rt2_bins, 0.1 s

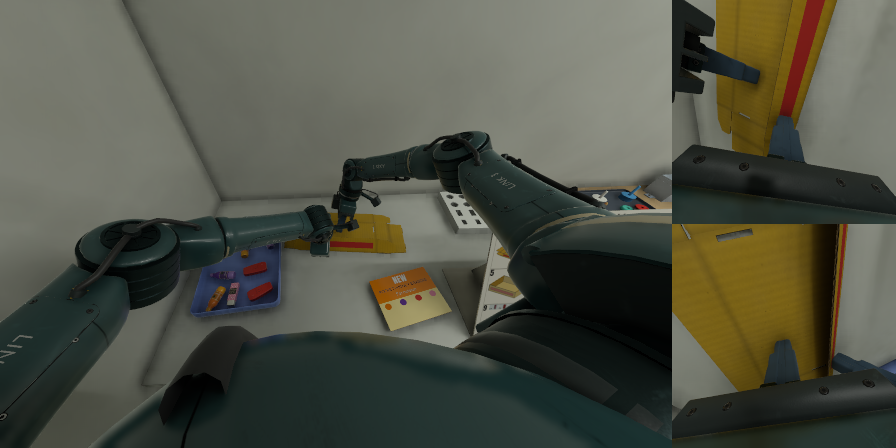R 552 -247 16, -10 28 -95, -89 41 21, 0. L 504 -172 31, 39 -20 -90, -80 41 -44, 0. Base. Head -24 47. Camera 100 -32 573, 62 -28 -73, -41 -91 0

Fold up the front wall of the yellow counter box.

0 128 128 128 128 128 128 255 128 128 135 129 130 128 255 128 128 128 128 128
